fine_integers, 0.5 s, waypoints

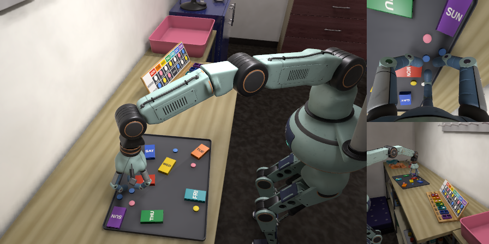R 583 432 35, 8 12 -99, 99 -9 7, 22, tips 0 -19 132, 16 10 133, -16 10 133. Base. Camera 305 907 741, 17 -75 -64, -98 -22 0
58260,43227,3530,-22840,-21016,-2189,2159,0,-1865,13236,1635,956,13260,-1613,967,13265,0,0,0

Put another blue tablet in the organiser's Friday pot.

58342,43246,632,-22784,-20955,-2256,2147,0,-1886,13222,1660,900,13288,-1599,968,13272,1,-2,0
